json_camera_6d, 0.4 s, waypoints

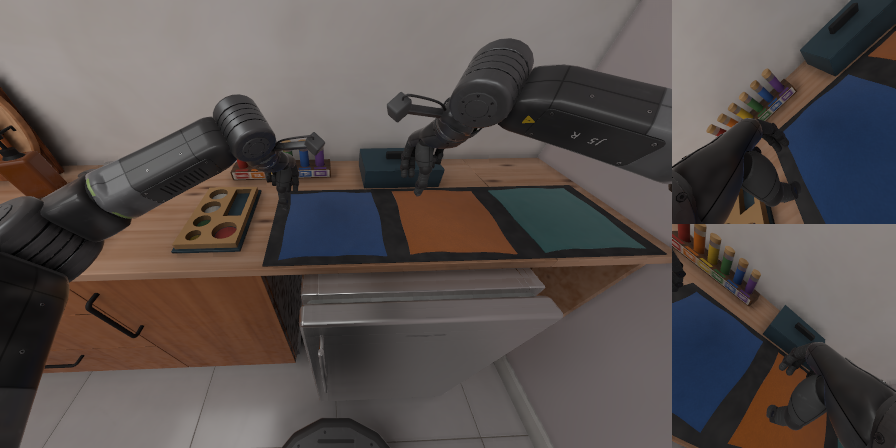R 165 -94 479, 1 73 68, -6 -68 73, 54, tips 15 12 124, 23 82 126, 7 82 125, -10 40 66, -22 39 60. L -115 -69 543, -1 73 68, -7 68 -73, 54, tips 14 -12 124, 24 -82 125, 6 -81 125, -10 -41 66, -21 -39 60. Base. Head 0 36. Camera 413, 0 -73 -68
{"right": {"position": [0.165, -0.094, 0.479], "rotation": [-0.998, 0.043, -0.037, -0.056, -0.679, 0.732], "gripper": 0.054, "thumb": [0.015, 0.012, 0.124], "index": [0.023, 0.082, 0.126], "middle": [0.007, 0.082, 0.125], "ring": [-0.010, 0.040, 0.066], "little": [-0.022, 0.039, 0.060]}, "left": {"position": [-0.115, -0.069, 0.543], "rotation": [0.998, 0.053, -0.045, -0.069, 0.681, -0.729], "gripper": 0.054, "thumb": [0.014, -0.012, 0.124], "index": [0.024, -0.082, 0.125], "middle": [0.006, -0.081, 0.125], "ring": [-0.010, -0.041, 0.066], "little": [-0.021, -0.039, 0.060]}, "base": [0.000, 0.000, 0.000], "head": [-0.001, 0.620]}

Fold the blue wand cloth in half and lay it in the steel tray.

{"right": {"position": [0.113, -0.063, 0.548], "rotation": [-0.994, 0.073, -0.077, -0.106, -0.678, 0.728], "gripper": 0.055, "thumb": [0.015, 0.012, 0.124], "index": [0.023, 0.082, 0.126], "middle": [0.007, 0.082, 0.125], "ring": [-0.010, 0.040, 0.066], "little": [-0.021, 0.039, 0.060]}, "left": {"position": [-0.115, -0.040, 0.570], "rotation": [0.998, 0.053, -0.045, -0.069, 0.681, -0.729], "gripper": 0.054, "thumb": [0.015, -0.012, 0.124], "index": [0.024, -0.082, 0.125], "middle": [0.006, -0.081, 0.125], "ring": [-0.010, -0.041, 0.067], "little": [-0.021, -0.039, 0.059]}, "base": [0.000, 0.000, 0.000], "head": [0.001, 0.620]}
